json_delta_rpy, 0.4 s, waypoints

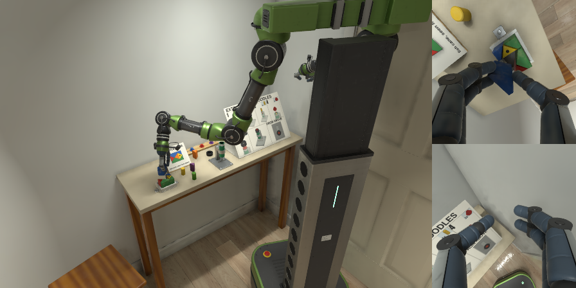R 521 -158 1222, 72 -26 -64, -34 -94 0, 28, tips 0 -23 145, 12 22 147, -12 22 147. L 251 674 937, 6 5 -100, -96 28 -4, 24, tips 0 20 145, 12 -20 147, -12 -21 146. Base. Camera -1003 625 1791, 84 -15 -51, -19 -98 -3

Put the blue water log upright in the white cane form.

{"right": {"position": {"x": -0.1, "y": -0.1, "z": -0.1}, "rotation": {"roll": 0.0, "pitch": 0.4, "yaw": 0.0}, "thumb": {"thumb_x": 0.0, "thumb_y": 0.1, "thumb_z": 0.0}, "index": {"index_x": 0.0, "index_y": -0.5, "index_z": 0.0}, "middle": {"middle_x": 0.0, "middle_y": 0.4, "middle_z": -0.2}}, "left": {"position": {"x": -6.0, "y": 11.3, "z": -2.0}, "rotation": {"roll": -2.6, "pitch": 3.0, "yaw": -5.1}, "grip": 0.07, "thumb": {"thumb_x": 0.0, "thumb_y": -4.6, "thumb_z": -1.2}, "index": {"index_x": 0.0, "index_y": 3.2, "index_z": -0.7}, "middle": {"middle_x": 0.0, "middle_y": 4.0, "middle_z": -1.1}}, "base": {"forward": -0.3, "left": 0.3, "turn_left": 0.0}}
